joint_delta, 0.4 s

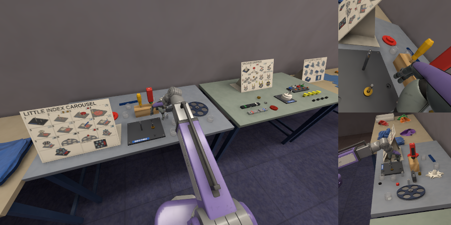R joints -9 104 82 30 -82 -40, 617 204 96, -12 7 -99, 59 81 -1, 82, tips 15 0 122, 23 97 121, 6 96 123, -8 31 79, -18 32 71. Torso joints 507. Base. Camera 39 165 644, 74 -6 -67, -8 -100 0

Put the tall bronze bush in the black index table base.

R563484560538469451492t500504500i500495502m500495500r500500499l500501500
